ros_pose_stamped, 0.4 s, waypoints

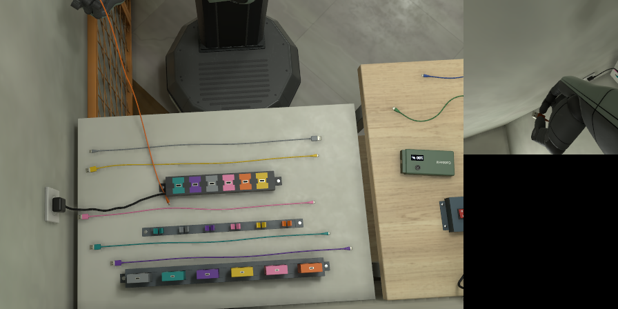R 124 -370 1127, 24 8 97, 74 -66 -13, 1, tips 23 42 129, 24 70 131, 8 54 76, -14 51 67. Base. Camera 797 -62 2269, -20 2 -98, 6 100 0
pose: {position: {x: 0.1241, y: -0.3702, z: 1.1274}, orientation: {x: -0.127, y: 0.015, z: -0.903, w: 0.411}}
gripper: {position: 0.0009}
thumb: {thumb_x: 0.0229, thumb_y: 0.0420, thumb_z: 0.1287}
index: {index_x: 0.0242, index_y: 0.0703, index_z: 0.1306}
middle: {middle_x: 0.0078, middle_y: 0.0537, middle_z: 0.0760}
ring: {ring_x: -0.0139, ring_y: 0.0513, ring_z: 0.0670}
base: {forward: 0.0000, left: 0.0000, turn_left: 0.000}

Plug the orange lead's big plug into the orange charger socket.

pose: {position: {x: 0.1030, y: -0.3757, z: 1.1320}, orientation: {x: -0.120, y: 0.024, z: -0.900, w: 0.418}}
gripper: {position: 0.0000}
thumb: {thumb_x: 0.0239, thumb_y: 0.0465, thumb_z: 0.1262}
index: {index_x: 0.0252, index_y: 0.0663, index_z: 0.1286}
middle: {middle_x: 0.0078, middle_y: 0.0537, middle_z: 0.0759}
ring: {ring_x: -0.0139, ring_y: 0.0523, ring_z: 0.0670}
base: {forward: -0.0001, left: 0.0000, turn_left: 0.000}
